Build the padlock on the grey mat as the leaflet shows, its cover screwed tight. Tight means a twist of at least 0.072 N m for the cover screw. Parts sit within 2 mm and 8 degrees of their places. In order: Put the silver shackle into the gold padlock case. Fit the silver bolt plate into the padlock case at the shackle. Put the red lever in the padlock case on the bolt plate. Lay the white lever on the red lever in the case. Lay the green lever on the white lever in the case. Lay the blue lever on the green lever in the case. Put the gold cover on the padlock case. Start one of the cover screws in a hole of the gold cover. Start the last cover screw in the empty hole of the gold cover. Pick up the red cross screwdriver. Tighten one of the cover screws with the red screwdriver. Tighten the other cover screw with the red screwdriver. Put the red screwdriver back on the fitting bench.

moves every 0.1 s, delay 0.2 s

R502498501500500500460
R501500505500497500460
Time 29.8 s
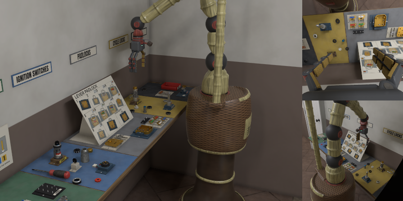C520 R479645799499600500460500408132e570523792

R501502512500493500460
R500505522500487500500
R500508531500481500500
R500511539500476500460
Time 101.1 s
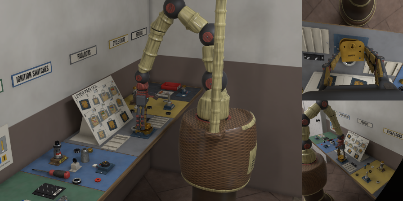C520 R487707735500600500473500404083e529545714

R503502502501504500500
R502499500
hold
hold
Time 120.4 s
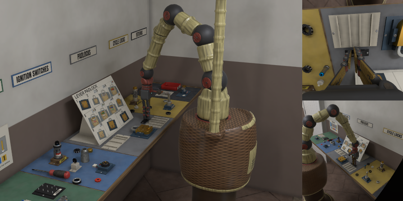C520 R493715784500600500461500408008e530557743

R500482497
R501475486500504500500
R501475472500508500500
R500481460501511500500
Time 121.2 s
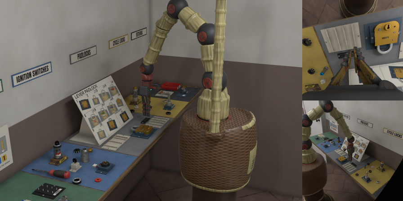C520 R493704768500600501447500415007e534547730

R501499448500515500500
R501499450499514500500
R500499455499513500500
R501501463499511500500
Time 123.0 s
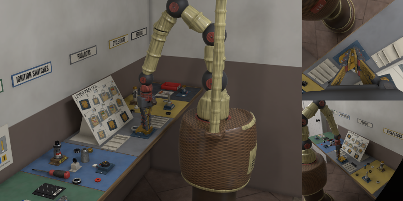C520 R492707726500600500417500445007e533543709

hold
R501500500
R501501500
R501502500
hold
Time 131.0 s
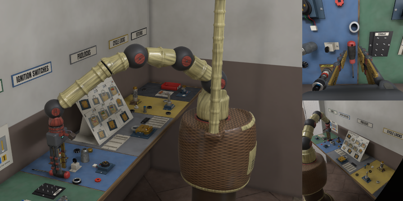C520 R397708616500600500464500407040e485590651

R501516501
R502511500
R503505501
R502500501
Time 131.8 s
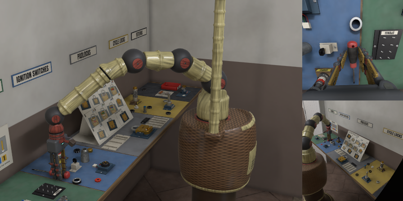C520 R397716617500600500464500407040e483596651

hold
hold
hold
hold
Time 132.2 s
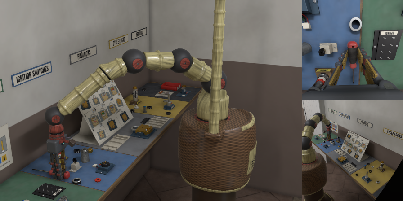C520 R397716617500600500464500407033e483596651

hold
hold
hold
R501490501
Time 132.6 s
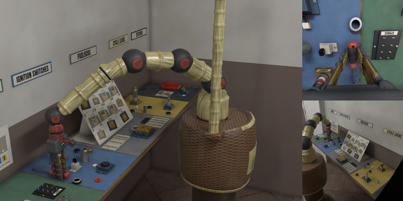C520 R397716617500600500464500407032e483596651

R501480501
R501467501
R503458502
R504449504500499500500
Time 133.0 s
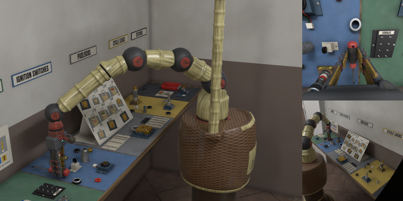C520 R397711617500600500464500407032e484593651

R507446507500498500500
R511448512500496500500
R517453519500493499500
R526469529500490499500
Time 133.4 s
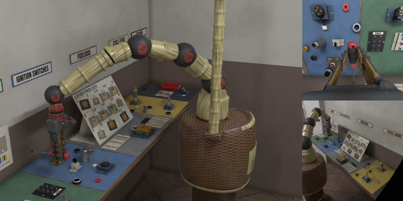C520 R399690619499600500466500406032e489580654

R533484537500487500500
R537495541500486500500
R536496541501486499500
R536498541501485499500
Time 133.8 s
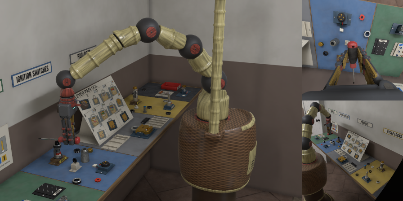C520 R410680632499600499482499402032e498564662

R536498541501485499500
R536498541500486499500
R535497542500486499500
R534497543501485500500
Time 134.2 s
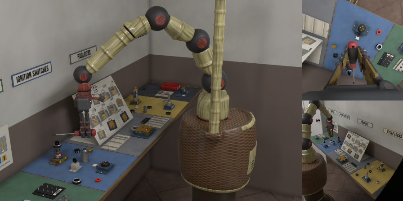C520 R425680650500600500504500400032e509552671

R533497543501485500500
R533497544501486499500
R532496545500486499500
R531497545500486500500
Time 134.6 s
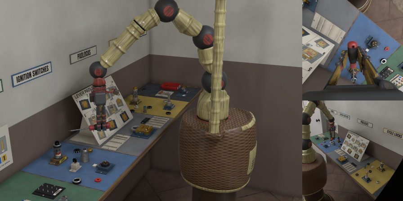C520 R439679669499600500526500404032e519544680

R530497545501486500500
R530497545501485500500
R530496545501485499500
R529496546501486499500
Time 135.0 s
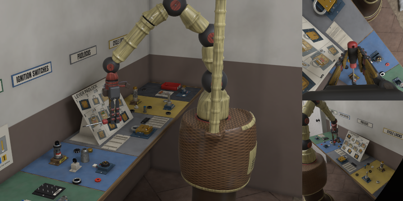C520 R452679689499600499547500411032e528539689

R529496546501486500500
R530497546500486500500
R530497546501486500500
R529497546501485500500
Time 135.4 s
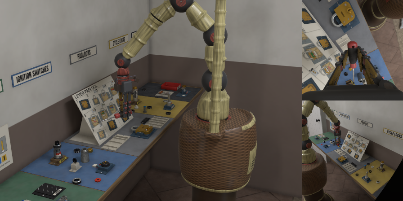C520 R465678708499600499565500424032e537535696

R529496545501485499500
R530497546501486499500
R530497546501486499500
R530497547503487498500
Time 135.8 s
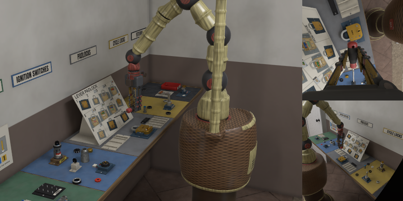C520 R477677728500600499580500440032e544533702

R529496547506488497500
R529496546511490495500
R529496545517492492500
R525497540521495490500
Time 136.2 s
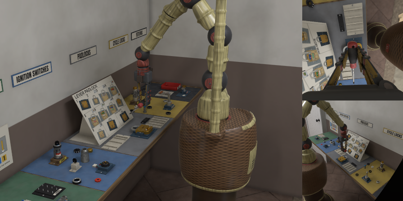C520 R490677748502600505590500457032e550532707

R521497535523498490500
R518496532524500490500
R518495531525500491500
R518495531525500491500
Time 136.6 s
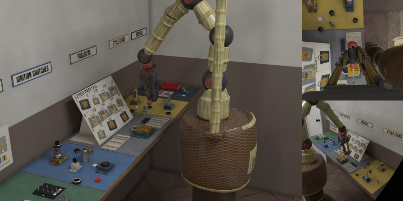C520 R501677765515593534593499462032e550533707

R518496531524500491500
R515499528523500491500e473520508
R513504523521500492500
R507512513516500495500
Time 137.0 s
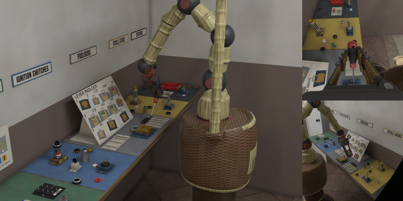C520 R509676778527573563592499462032e546539707

R502517504511500497500
R501516499507499498500
R500511498
R500505498501500500500
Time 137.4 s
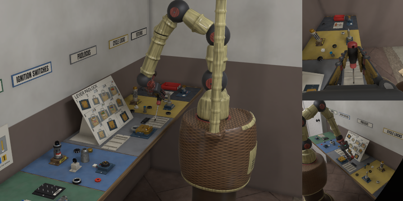C520 R512682783532556576592499462032e534549710

hold
hold
hold
hold
hold
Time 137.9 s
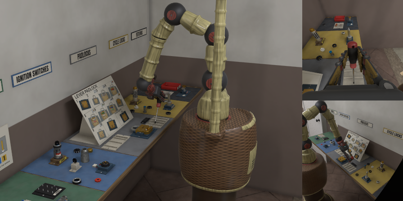C520 R511684782532555577592500462032e530552711

R500499500
hold
R501499500
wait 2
R501500498500500501509
R500501497
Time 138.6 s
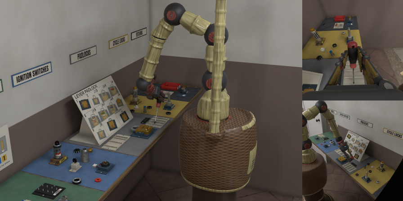C520 R511685782532555577592500462032e530553711

R499501495
R498500494499500500500
R498498494496500501500
R499497493491500503500
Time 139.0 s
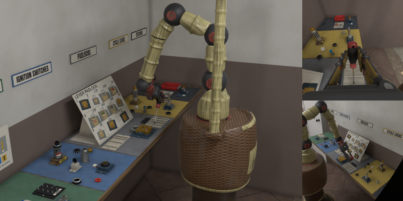C520 R511685781532555577592500462032e529553710

R499496491486500506500
R499494490483500507500
R498493489481500507500
R496493488481501507500
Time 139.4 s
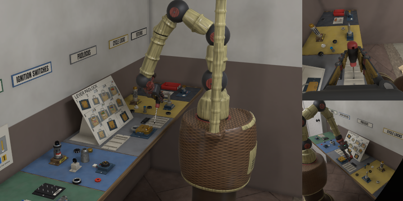C520 R509684778529565571592501462033e535547709

R496493488481501508500
R496493489481500508500
R496494489480500508500
R496495488480500508500
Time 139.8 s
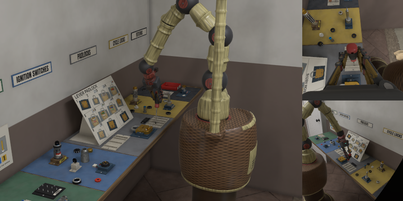C520 R507681773521584550592500462032e545538709

R496497489481500508500
R497498489482501508500
R498499490483501507500
R498500491485500506500
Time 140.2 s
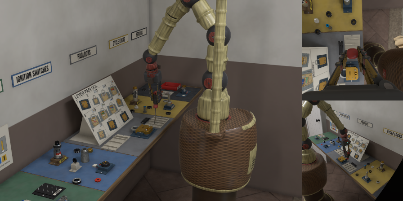C520 R505680768510597524593500462031e551532712

R498500493489500504500
R499501495493500503490
hold
hold
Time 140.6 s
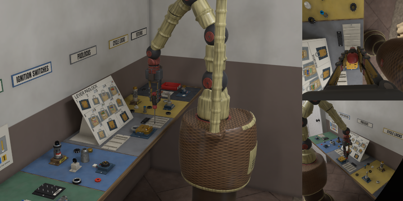C520 R504679765501600503592500462031e552531716

R502500498
hold
hold
hold
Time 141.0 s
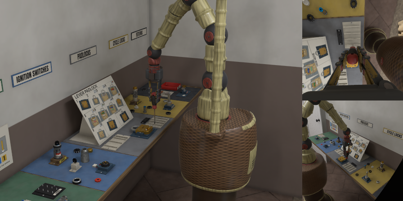C520 R503679764499600500592501462031e552531717

hold
hold
hold
R502493499
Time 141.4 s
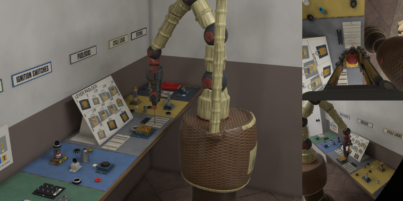C520 R503679764499600500592501462031e552531716

R502483498
R500471496500497500500
R498463491500491500500
R494465480500478500500
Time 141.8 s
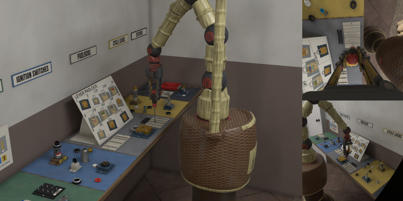C520 R504675764500600500593500462030e554530715

R490473469499465499500
R488485465499461499500
R489495467499462500500
R492500473499468501500
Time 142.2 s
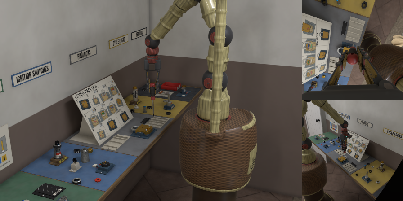C520 R500662754500600501600500500030e561525705

R494499479499474501500
R497499485499482500500
R498499490499489500500
R499499495499494500500
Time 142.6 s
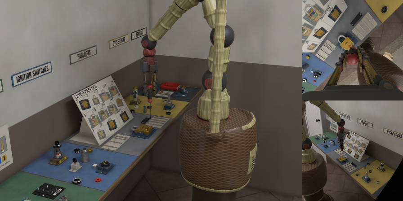C520 R496662743500600501590500543030e563525700

hold
hold
hold
R502504500500502500500
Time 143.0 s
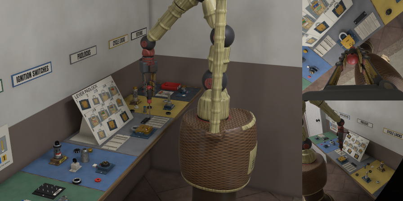C520 R496662741500600500587500550030e563525700

R502510500500504500500
R501514500500505500500
R501515500500505501500
R501512499500504501500
